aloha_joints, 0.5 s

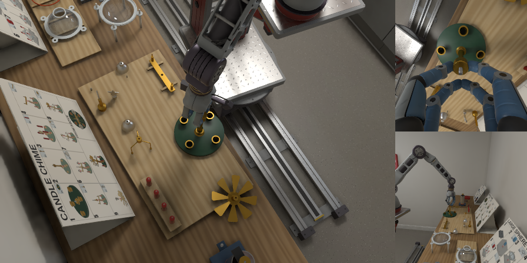R joints 61 35 102 0 44 -13, 508 -492 144, 0 0 -100, 67 -75 0, 19, tips 19 -18 146, 18 17 146, -18 5 145, -18 -4 145. Torso joints 496. Base. Camera 928 -747 1143, -34 22 -92, 39 92 7
[1.065, 0.609, 1.775, -0.001, 0.761, -0.221, 0.15, 0.019, -0.018, 0.146, 0.018, 0.017, 0.146, -0.018, 0.005, 0.145, -0.018, -0.004, 0.145, 0.496, 0.000, 0.000, 0.000]

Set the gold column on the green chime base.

[1.060, 0.577, 1.834, 0.007, 0.733, 0.923, 0.04, 0.018, 0.003, 0.136, 0.018, -0.014, 0.130, -0.018, -0.023, 0.128, -0.018, 0.024, 0.127, 0.496, 0.000, 0.000, 0.000]
